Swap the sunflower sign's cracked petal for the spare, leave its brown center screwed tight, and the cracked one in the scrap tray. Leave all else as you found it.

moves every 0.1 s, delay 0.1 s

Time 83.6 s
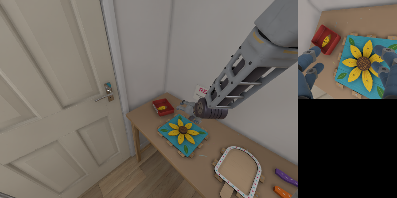C537 R555609367503573568579540453100t519442647i518558647m482558647r482442646e551479282 E515537

hold
hold
hold
hold
hold
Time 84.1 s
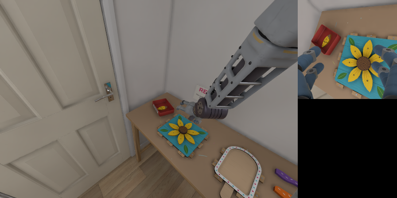C537 R555610367503573568579540453100t519442647i518558647m482558647r482442646e551479282 E515537

hold
hold
hold
hold
hold
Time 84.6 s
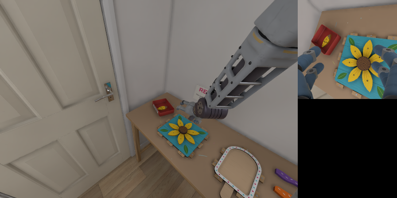C537 R555610367503573568579540453100t519442647i518558647m482558647r482442646e551479282 E515537

hold
hold
hold
hold
hold
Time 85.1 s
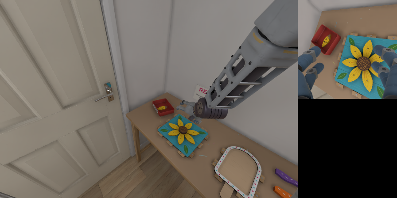C537 R555610367503573568579540453100t519442647i518558647m482558647r482442646e551479282 E515537

done
